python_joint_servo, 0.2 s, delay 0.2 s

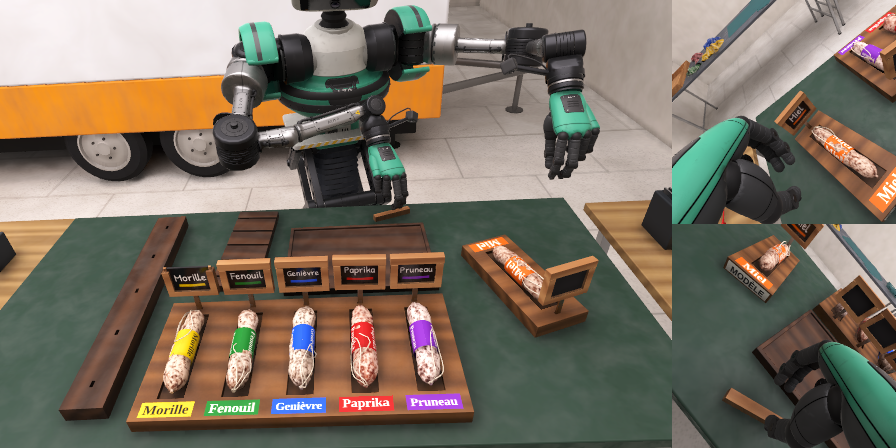R joints 79 22 -91 125 33 -99 94, 378 43 877, 2 -2 -100, 100 7 2, 34, tips 15 23 125, 24 71 125, 7 71 126, -10 40 66, -21 39 60. L joints 98 55 -75 84 80 -69 15, 630 268 1049, 1 0 -100, -96 27 -1, 23, tips 15 -28 124, 24 -66 125, 6 -66 125, -10 -40 66, -22 -39 60. Torso joints 233. Base. Camera 1283 -312 1485, -80 18 -57, 26 96 -5
right.servo_j([1.382, 0.377, -1.588, 2.180, 0.583, -1.733, 1.646])
right.gripper.move(0.034)
right.move_thumb(0.015, 0.023, 0.125)
right.move_index(0.024, 0.071, 0.125)
right.move_middle(0.007, 0.071, 0.126)
right.move_ring(-0.010, 0.040, 0.066)
right.move_little(-0.021, 0.039, 0.060)
left.servo_j([1.713, 0.951, -1.313, 1.471, 1.388, -1.198, 0.258])
left.gripper.move(0.023)
left.move_thumb(0.015, -0.028, 0.124)
left.move_index(0.024, -0.066, 0.125)
left.move_middle(0.006, -0.066, 0.125)
left.move_ring(-0.010, -0.040, 0.066)
left.move_little(-0.022, -0.039, 0.060)
torso.move(0.233)
base.move(0.000, 0.000, 0.000)

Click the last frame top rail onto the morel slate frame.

right.servo_j([1.359, 0.396, -1.620, 2.195, 0.544, -1.707, 1.648])
right.gripper.move(0.018)
right.move_thumb(0.016, 0.035, 0.123)
right.move_index(0.023, 0.066, 0.124)
right.move_middle(0.006, 0.064, 0.124)
right.move_ring(-0.010, 0.040, 0.064)
right.move_little(-0.021, 0.039, 0.058)
left.move_middle(0.005, -0.065, 0.125)
left.move_little(-0.021, -0.039, 0.060)
